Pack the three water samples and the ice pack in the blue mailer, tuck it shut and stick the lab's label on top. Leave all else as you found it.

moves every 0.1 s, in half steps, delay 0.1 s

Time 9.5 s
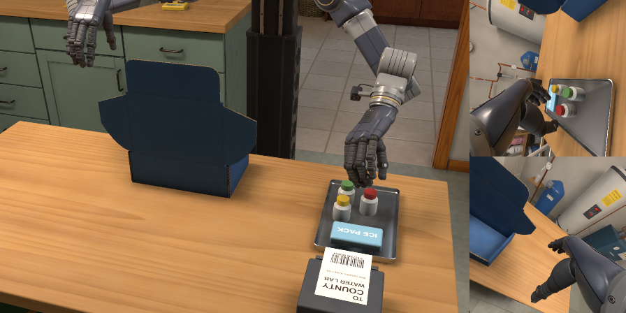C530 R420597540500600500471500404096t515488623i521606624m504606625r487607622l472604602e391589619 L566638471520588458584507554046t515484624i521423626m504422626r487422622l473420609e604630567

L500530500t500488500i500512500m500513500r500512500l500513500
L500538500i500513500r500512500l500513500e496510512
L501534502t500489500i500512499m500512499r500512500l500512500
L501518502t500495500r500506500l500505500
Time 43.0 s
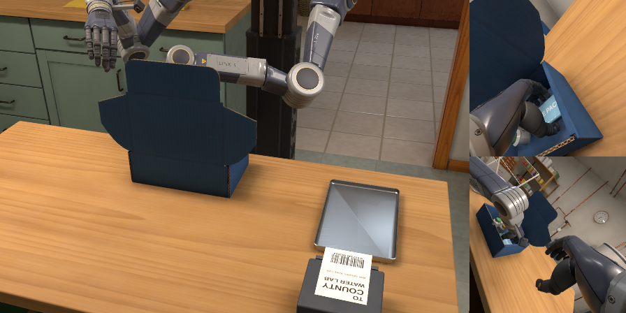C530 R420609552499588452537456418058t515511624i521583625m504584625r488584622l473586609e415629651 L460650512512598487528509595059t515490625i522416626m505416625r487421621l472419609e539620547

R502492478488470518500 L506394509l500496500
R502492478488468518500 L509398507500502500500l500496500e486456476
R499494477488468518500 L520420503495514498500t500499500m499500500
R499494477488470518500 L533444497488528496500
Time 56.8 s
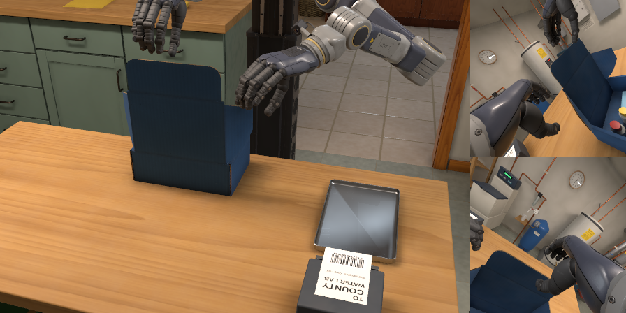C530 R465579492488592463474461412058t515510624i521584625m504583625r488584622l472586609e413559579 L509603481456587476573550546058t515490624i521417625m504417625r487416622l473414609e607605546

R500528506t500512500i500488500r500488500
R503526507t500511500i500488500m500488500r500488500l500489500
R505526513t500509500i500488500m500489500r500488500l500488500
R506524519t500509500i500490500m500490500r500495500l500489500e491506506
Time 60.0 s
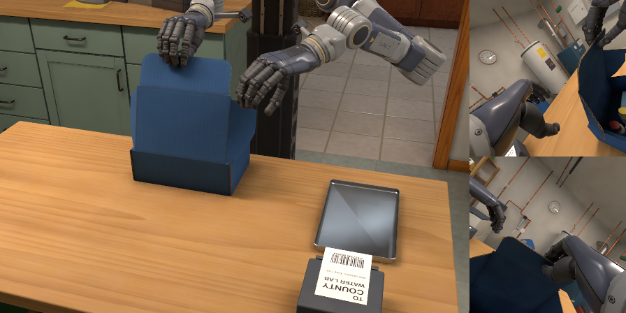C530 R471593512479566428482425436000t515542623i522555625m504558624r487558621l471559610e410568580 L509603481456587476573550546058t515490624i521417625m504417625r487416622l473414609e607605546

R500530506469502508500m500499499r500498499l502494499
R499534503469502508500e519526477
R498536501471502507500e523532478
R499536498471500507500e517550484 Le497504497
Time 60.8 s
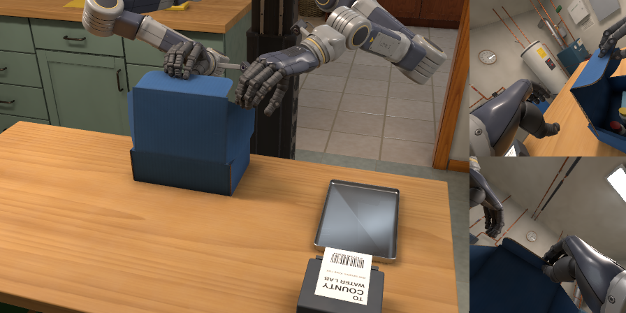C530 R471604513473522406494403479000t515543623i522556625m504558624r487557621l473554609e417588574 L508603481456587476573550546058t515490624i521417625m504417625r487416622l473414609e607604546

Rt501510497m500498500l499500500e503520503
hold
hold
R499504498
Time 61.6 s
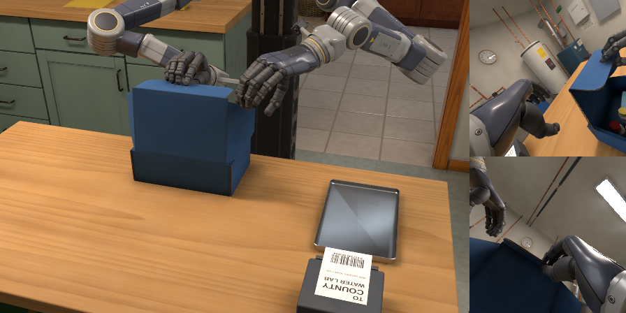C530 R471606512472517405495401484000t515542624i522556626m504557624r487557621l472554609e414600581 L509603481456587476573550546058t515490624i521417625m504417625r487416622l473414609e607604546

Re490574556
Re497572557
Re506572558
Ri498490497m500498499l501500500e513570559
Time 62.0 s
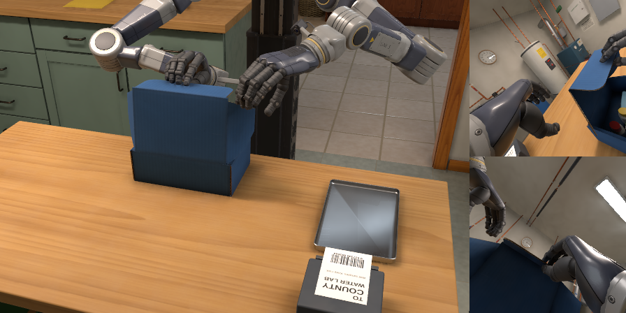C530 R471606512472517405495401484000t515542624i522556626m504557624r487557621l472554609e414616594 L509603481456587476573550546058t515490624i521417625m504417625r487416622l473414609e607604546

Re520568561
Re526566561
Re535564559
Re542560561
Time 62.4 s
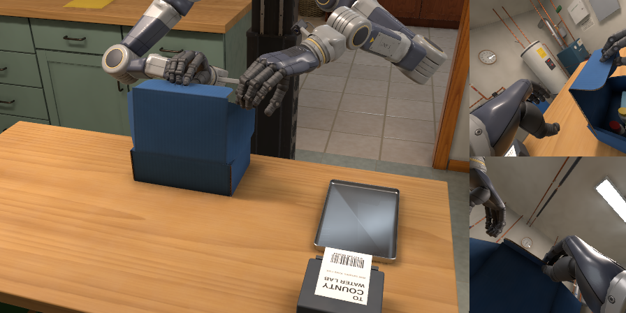C530 R471606512472517405495401484000t514542624i520556626m504557624r487557621l473554609e420631607 L509603481456587476573550546058t515490624i521417625m504417625r487416622l473414609e607604546

Re549556558
Re555552556
Re560546553
Re566540551
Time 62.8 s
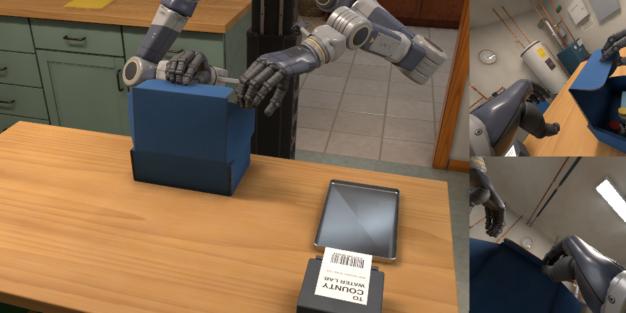C530 R471606512472517405495401484000t514542624i520556626m504557624r487557621l473554609e432642619 L509603481456587476573550546058t515490624i521417625m504417625r487416622l473414609e607604546

Re569534548
R496504500e571530543
Re571524538
R496510500504500499500t501505498i500495498m500499499r500500501e560516532
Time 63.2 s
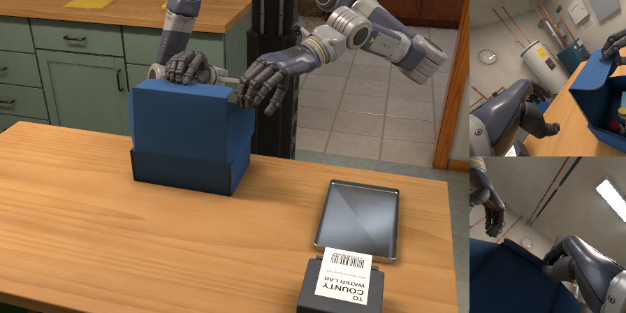C530 R471605512472517405496401484000t514542624i520556626m504557624r487557621l473554609e447649629 L509603481456587476573550546058t515490624i521417625m504417625r487416622l473414609e607604546

R496518500507500497500t499500500i500500501m500500501r500501500e539508523
R494526496510500498500t500498500i500501500m500502500r500502500l500502500
R490532487512500497500t500497500i500502500m500503500r500503499l500503500
R489536478514500497500t500497500i500502499m500503499r500504500l500505500e498500490
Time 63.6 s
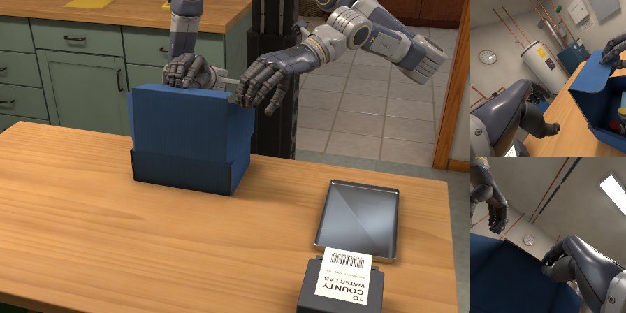C530 R471610511473523406494403478007t514539624i520561627m504561625r487559621l473555609e453650631 L509603481456587476573550546058t515490624i521417625m504417625r487416622l473414609e607604546

R488536475516502496500t500490500i500505499m500507500r500508500l500509500
R488536475516502496500t501481499i500513498m500514499r500515501l499516500
R487534473514500497500t501470498i500521497m501522499r500520501l499522500
R488530475t501478499i500522496m501522499l499518501
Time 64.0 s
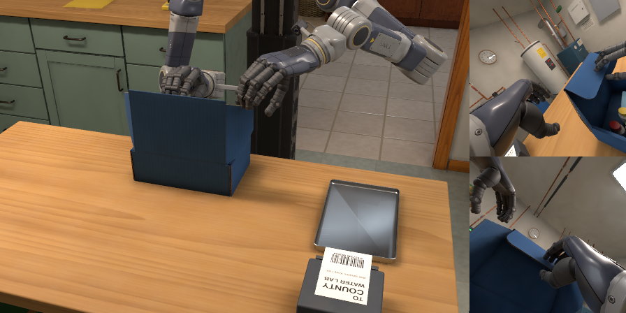C530 R469616506474532409491405469041t515521624i521577625m504578625r487574622l472572610e450649627 L509603481456587476573550546058t515490624i521417625m504417625r487416622l473414609e607604546

R490524480t500489500i500517496m501521498r500510500l501513500
R493518488i500509498m500510500r500504500l501506499
R496514495i500497502m500497501l501503499
R500504511506500498500i500492503m500489502r500497500
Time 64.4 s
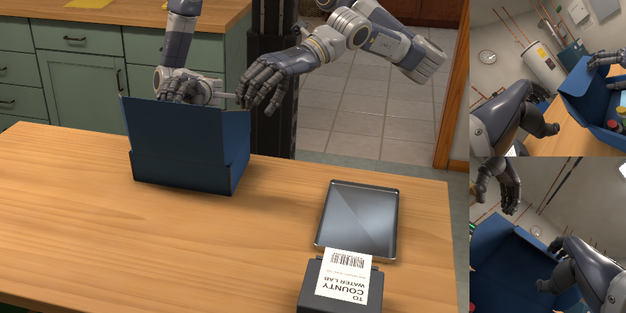C530 R468620503473533409491406468069t515510624i521592623m504595624r487588622l473585609e447648625 L509603481456587476573550546058t515490624i521417625m504417625r487416622l473414609e607604546

R504488531507500497500m500489501l500501500
R502476547513502495500i500493501m500490500r500496500 L499498503
R495470556521502494500i500495501m499492500r500499500
R484470556525498492500i500496501m499493500
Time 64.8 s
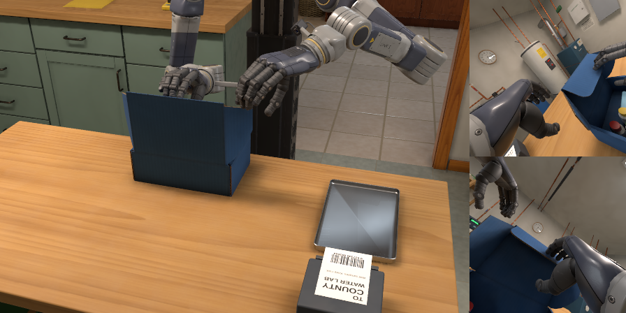C530 R469616512474543414488410459059t515510624i521584625m504584625r487583622l472586609e459650634 L509603481456587476573550546058t515490624i521417625m504417625r487416622l473414609e607604546

R470474549523494493500
R460476540522490496500
R453482528518486497500i500501500
R449488518514484498500m500499500
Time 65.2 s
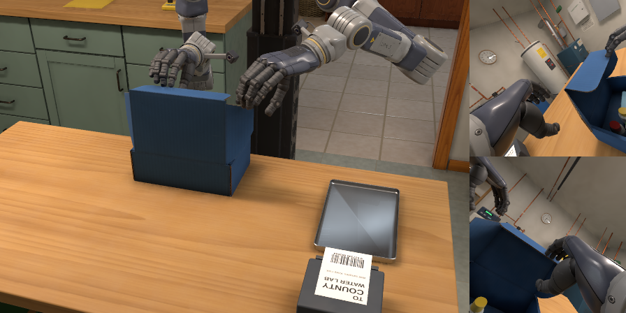C530 R461611520482558420488418444056t515510624i521581626m504581625r487584622l472586609e467650638 L509603481456587476573550546058t515490624i521417625m504417625r487416622l473414609e607604546

R447488517512484497500m500501500
R442484517514482497500
R434482518518478497500m500501500
R429484516520474496500m500501500
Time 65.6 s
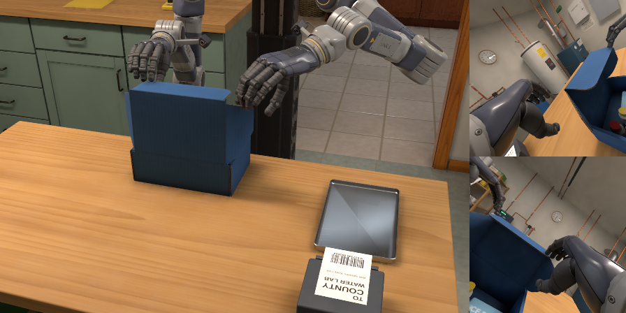C530 R448608524494567426495426433057t515510624i521583626m504582625r487584622l472586609e455650632 L509603481456587476573550546058t515490624i521417625m504417625r487416622l473414609e607604546

R427484501520468496500i500500499e362464463
R429482483523464497500e347440458
R443480460524460501500m500501500
R457482442523458504500
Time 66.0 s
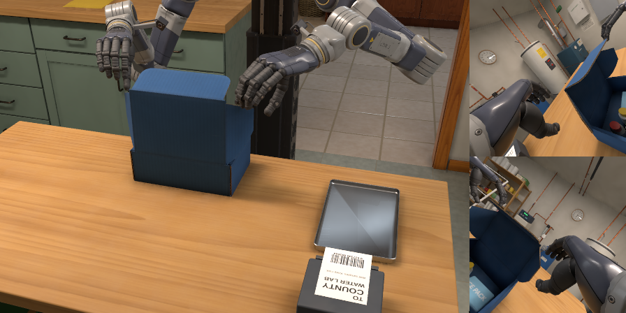C530 R433605520512579440514439422057t515510624i521583625m504583625r487584622l472586609e423638623 L508603481456587476573550546058t515490624i521417625m504417625r487416622l473414609e607604546

R465484430521458504500
R470486430519462503500
R485490457512478502500
R497494488503494501500
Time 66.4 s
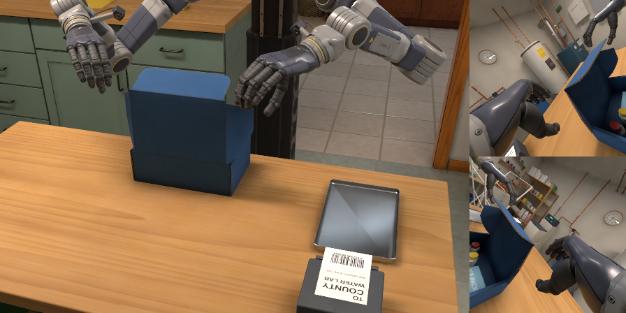C530 R427603507524587457537451421058t515510624i521583625m504583625r487584622l472586609e408620609 L508603481456587476573550546058t515490624i521417625m504417625r487416622l473414609e607604546

hold
hold
R518512497 L485510510
R539526491 L468524517
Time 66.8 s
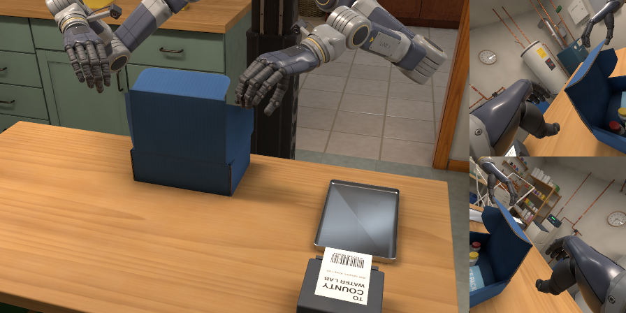C530 R429604507524587456537450422058t515510624i521583625m504583625r487584622l472586609e409620609 L507604482456587476573550546058t515490624i521417625m504417625r487416622l473414609e607604546

R547530488 L461530522
R546526492500502500500 L462526524
R542516503499508496500e516520509 L469514530499492503500
R537504511495516493500e517522515 L476504531500484506500
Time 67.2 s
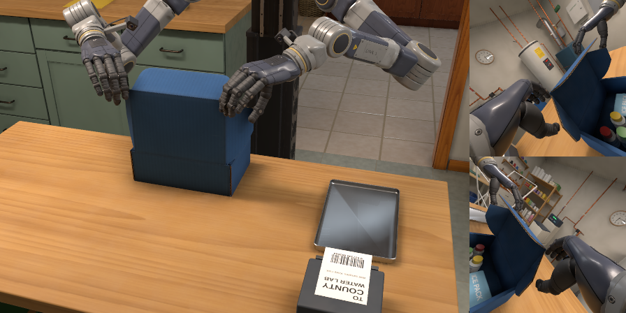C530 R439610505524586456534450421058t515510624i521583625m504583625r487584622l472586609e413625609 L499610487456586475572550548058t515490624i521417625m504417625r487416622l473414609e604608546

R535498507498518494500 L474498528501482508500
R535498501500516494500 L470498521502484506500
R530504505497512497500 L476504520499488503500t501499500
R524508516496508501500i500500501 L489508526496492501500t502498500e490522508
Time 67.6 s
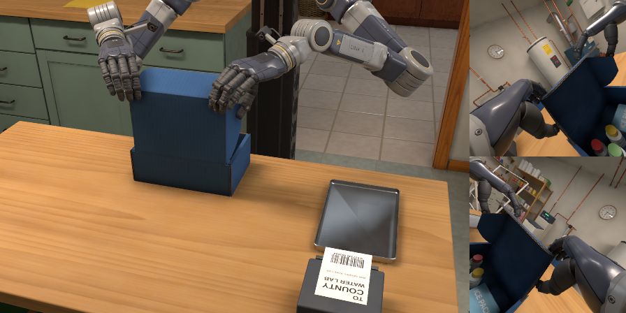C530 R446610506521585451522447418059t514509624i521583625m504583625r487584622l472586609e417630611 L493610491456585470563553556059t514491624i521417625m504417625r487416622l473414609e600613547

R520512529494506502500t501502501 L500510532494494500500e500524517
R516514535493504503500t502502500 L506512536492496501500t502498500
R512516536491500506500 L509516537490500502500
R512518536490498506500t503501500 L509520537489502500500t503498500
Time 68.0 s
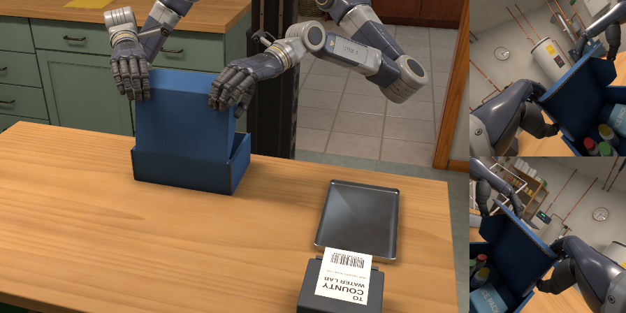C530 R449613512517582446522443421057t514511624i521584626m504583625r487584622l472586609e423636617 L494613498456582464561557555057t514490624i521417625m504417625r487416622l473414609e600620553

R512522534490498506500i501499499 L508522536487502501500t503499501
R513522532490498506500 L507522534487502501500
R512524530488498509500 L506524532487500499500
R511528528488498509500t503500500 L506526530484500498500
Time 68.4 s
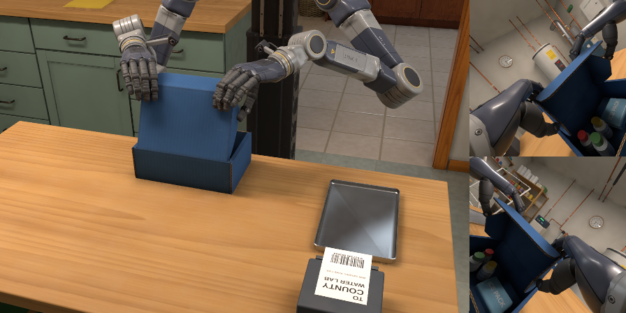C530 R451618518513578439526438426057t515511624i521584625m504583625r487584622l472586609e434644627 L496618505456578456562562548057t515489625i521416625m504417625r487416622l473414609e601629563

R509528529490496508500 L507528529486504497500
R507524529493492509500 L507524529490508496500i501501500
R505518528503484512500t502500500 L510518526496518491500e548460491
R502514525509476512500i499498501 L512514523501524487500t502500499e566420461
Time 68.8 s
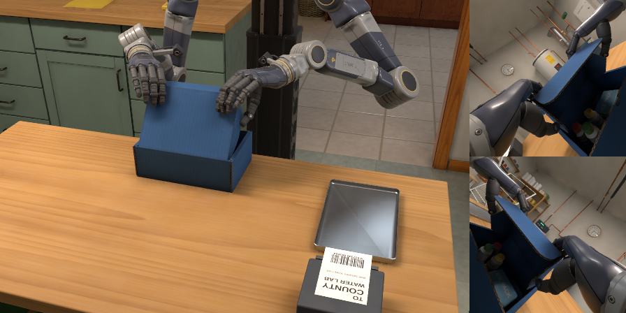C530 R453623525512576436536437431058t516510624i521584625m504583625r487584622l472586609e444648633 L498623511455576453568563538058t515489625i521415625m504417625r487416622l473414609e607629569

R500508515507482506500e461488500 L509510512503516490500e544440469
Rt500500501e478492500 L504504505503506497500i500503500e513478488
Lt499501500i500504501
hold
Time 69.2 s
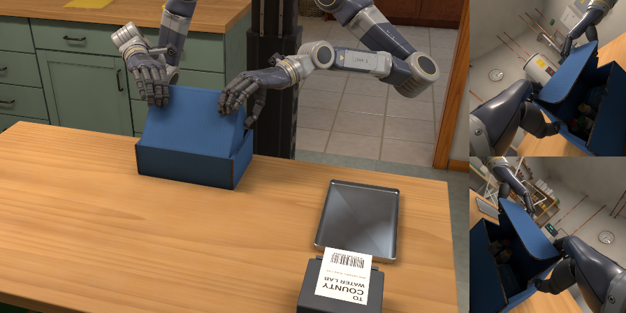C530 R453624526515579440543440432059t517510625i520584626m504583625r487584622l472586609e440646633 L499624513455579458573560534058t517489624i521415625m504417625r487416622l473414609e613621566

R498496501t499501500i500499500m500499500r500497500l500497500
R491482495t499507499i500497500m500498500r500495500l500495500 Lt499500500i500505500
R486464491504502499500t499513498i500495499m500497499r500501500l500500501
R492456507511510496500t500514498i500493499m500497499l500503500
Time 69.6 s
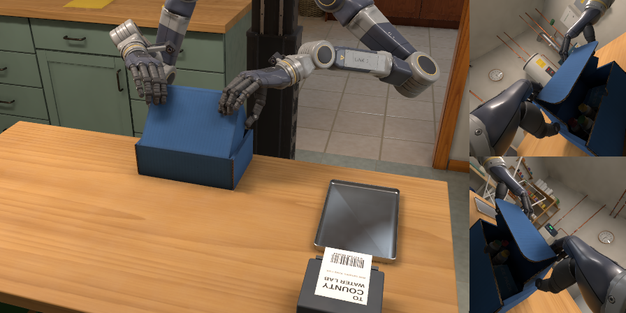C530 R451620525515579441542441431050t516516624i520581626m504581625r487581622l472583609e433644631 L499624513455579458573560534059t515490624i521415626m504417625r487416622l473414609e613621566

R504454531519516493500t499495500i501502500m500502500 Li500505499
R515452542520520490500r500501500 Li500505499
R523454540520520490500
R541464527517518489500i500502500
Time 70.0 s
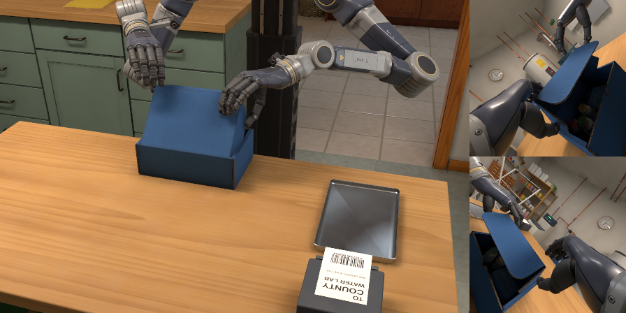C530 R454610533513586451528450418056t515512624i521583626m504583625r487584622l472586609e424639626 L499624513455579458573560534057t515490624i521417625m504417625r487416622l473414609e613621566

R562478510513518488500
R577492493507518491500
R586502483503516492500
R588506478501514493500e517488431
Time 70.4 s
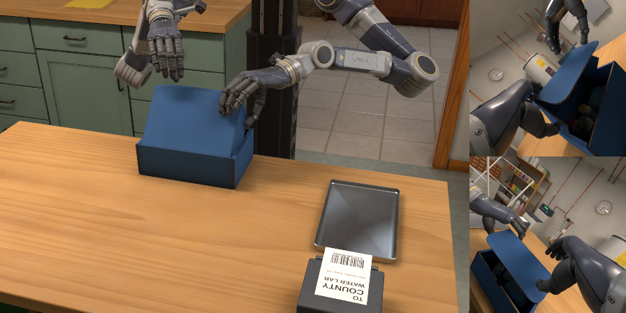C530 R469608532513588455513454412057t515511624i521583626m504583625r487584622l472586609e424636612 L499624513455579458573560534057t515490624i521418625m504417625r487416622l473414609e613621566

R582506478501512493500 Li500503501
R549504489500508496500
R516500498
hold
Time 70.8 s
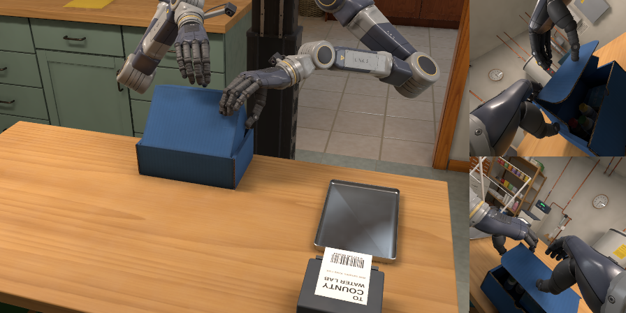C530 R481609528513588455506454411057t515511624i521583626m504583625r487584622l472586609e427634602 L499624512455579458573560534057t515490624i521417626m504417625r487416622l473414609e613621566

Li501502500
hold
hold
R501516508t500505500i500495500m500495500r500495500l500495500
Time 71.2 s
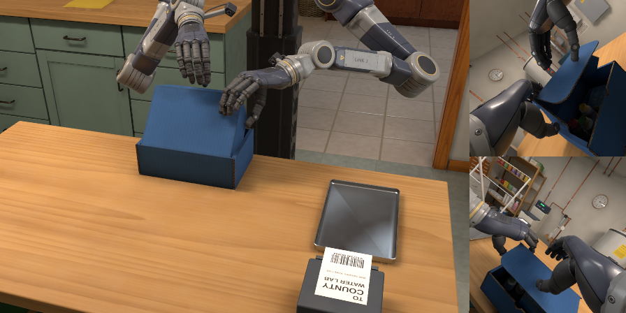C530 R481609528513588455506454412057t515511624i521583626m504583625r487584622l472586609e427634603 L499624512455579458573560534057t515490624i521417626m504417625r487416622l473414609e613621566

R500534511497500499500
R498538505492500497500i500495500m500495500r500495500l500495500
R494540496488500496500t501503500i500498500m500499500 L499498503i500501499
R493544492485500495500t501509499i500495500m500498500e564546599
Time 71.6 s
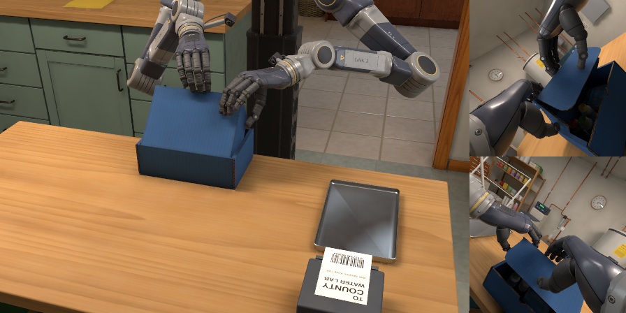C530 R480617529515585450505449414048t515515624i521579626m504578625r487579622l473580609e434643617 L499624513455579458573560534057t515490624i522419626m504417625r487416622l473414609e613621566

R493546492481500495500t500507499i500496500m500499500r500495500l500496500e592544610 Li499499500
R496538495483500496500t500507499i500495499m500498500r500495500l500495500e593530592 Li499498500
R498524494488500496500t500506499i500494499m500498500r500494500l500495500e555512557
R498522494490500497500l500497500e509498539 Li500499500
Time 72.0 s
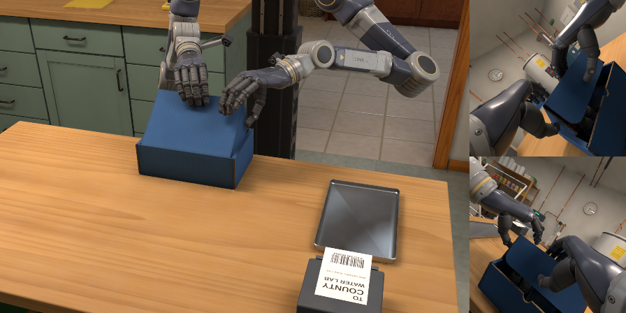C530 R480623527518578440503439421041t515520624i521577625m504576625r487573622l472575609e451649636 L499624513455579458573560534057t515490624i521417625m504417625r487416622l473414609e612621565

R497522499t500504500i500496500l500498500e489496526
R498514501500500500500t500502500i500497500r500499500e492498512
Rt500501500i499498500e497500503
Rt499500500
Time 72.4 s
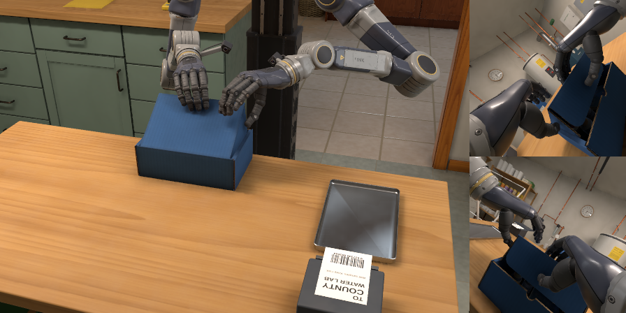C530 R479626527518576438503437423040t516521624i521576625m504576625r487572622l472573609e450648639 L499624513455579458573560534058t515490624i521417625m504417625r487416622l473414609e612621566

R498506501t499500500i500499500
R501512502503500501500t500501500
R501520504507500501500t500501500i501500500m500501500r500501500l500501500
R501516502512500504500t500499500i500502500m500502500r500502500l500502500 L499494498
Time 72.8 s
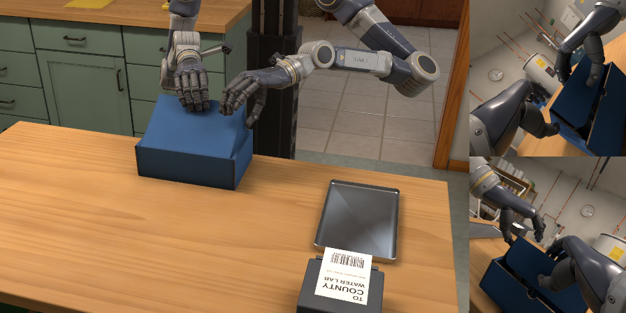C530 R480627527518578440503438421041t516520624i521577625m504576625r487572622l472573609e449648639 L499624513455579458573560534058t515490624i521417625m504417625r487416622l473414609e613621566

R501514504517500506500t500497500i500503500m500504500r500504500l500504500e589514479 L499488492
R504518505522502506500i500503500e646510478 L499484487
R505514507522500506500e665494470 L506484487
R504510509520498507500e627482466 L520486490
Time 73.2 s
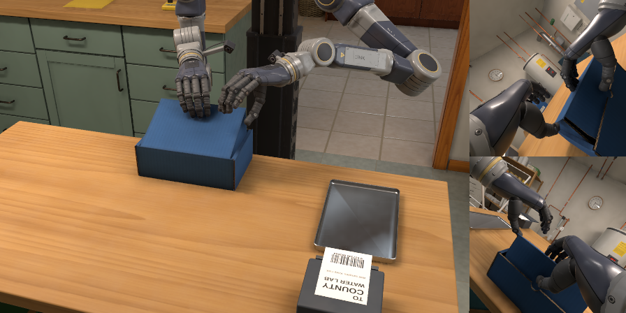C530 R480630528514586451505450414049t516517624i521581625m504580625r487576622l472577609e476649634 L499621510455579458573559534058t515490624i521417625m504417625r487416622l473414609e613618562

R504514516517498506500e557488481 L534486493
R502518525i500499500e477506513 L538490498
R497520529e430514535 L536492498
R496518523i500498500m500497500e439508531 L529494501
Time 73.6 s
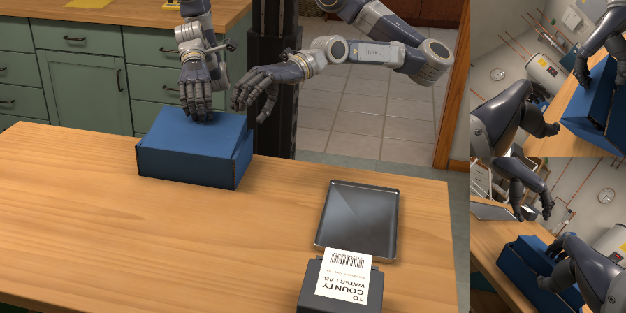C530 R481634532512590458507457410050t516517624i521581625m504582625r487576622l472577609e476650636 L507619508455579458573560534058t515490624i521417625m504417625r487416622l473414609e621610565

R499512513e491498521 L524494501
R500514511i500499500m500496500e541490520 L525496498
R502520510r500499500e556486523 L533496497
R502524510i500499500m500495499e550486523 L538494498
